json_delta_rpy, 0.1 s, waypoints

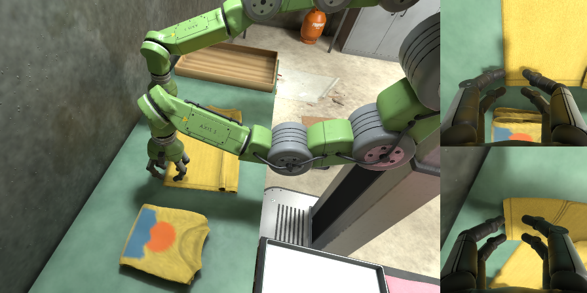R 659 -4 844, 0 0 -100, -76 -65 0, 27, tips 19 -21 146, 18 22 147, -18 21 147, -18 -21 146. L 553 224 842, 0 0 -100, -99 -15 0, 27, tips 18 22 147, 18 -21 147, -18 -21 147, -18 21 147. Base. Camera 343 601 1455, 11 -64 -76, -97 -25 7

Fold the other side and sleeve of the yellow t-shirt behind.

{"right": {"position": {"x": -1.5, "y": -0.5, "z": -1.0}, "rotation": {"roll": -0.1, "pitch": 0.3, "yaw": 0.0}, "grip": 0.22, "thumb": {"thumb_x": 0.0, "thumb_y": -0.2, "thumb_z": 0.1}, "index": {"index_x": 0.0, "index_y": 0.1, "index_z": 0.1}, "middle": {"middle_x": 0.0, "middle_y": 0.3, "middle_z": 0.1}, "ring": {"ring_x": 0.0, "ring_y": -0.3, "ring_z": 0.1}}, "left": {"position": {"x": 0.5, "y": -0.3, "z": -0.2}, "rotation": {"roll": 0.1, "pitch": 0.0, "yaw": 0.5}, "grip": 0.22, "thumb": {"thumb_x": 0.0, "thumb_y": 0.1, "thumb_z": 0.0}, "index": {"index_x": 0.0, "index_y": 0.6, "index_z": -0.2}, "middle": {"middle_x": 0.0, "middle_y": -0.3, "middle_z": 0.1}, "ring": {"ring_x": 0.0, "ring_y": 0.3, "ring_z": 0.1}}, "base": {"forward": 0.0, "left": 0.2, "turn_left": 0.0}}
